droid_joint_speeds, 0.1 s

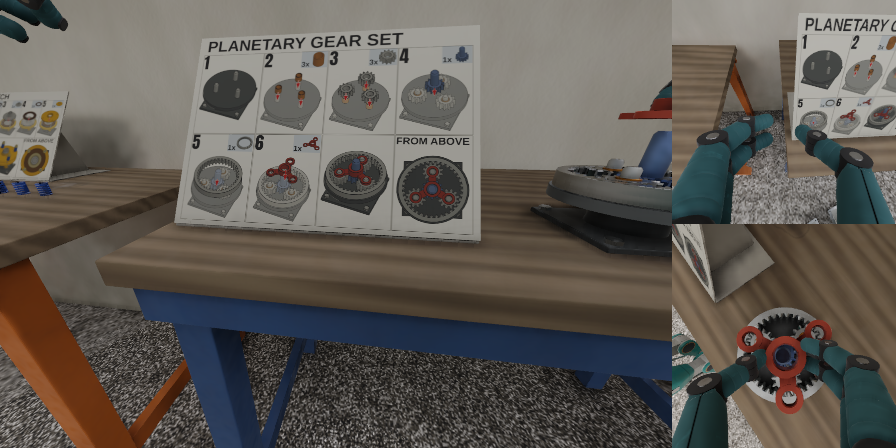R joints 64 130 -55 108 138 -56 47, 415 -471 166, 35 26 -90, 60 -80 0, 35, tips 0 -26 144, 12 26 146, -12 27 146. L joints 113 98 -73 133 -103 52 -42, 516 203 233, 69 -32 -65, -42 -91 0, 23, tips 0 21 146, 12 -20 146, -12 -20 146. Torso joints 422. Base. Camera 192 -18 140, 90 -18 -39, -20 -98 0

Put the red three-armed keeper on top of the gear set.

[-0.02, -0.01, -0.12, 0.08, -0.02, 0.16, -0.04, 0.84, 0.000, 0.000, 0.000, 0.000, 0.000, 0.000, 0.000, 0.000, 0.000, 0.00, 0.00, 0.00, 0.00, 0.00, 0.00, 0.00, 0.82, 0.000, 0.000, 0.000, 0.000, 0.000, 0.000, 0.000, 0.000, 0.000, 0.000, 0.000, 0.000, 0.00]
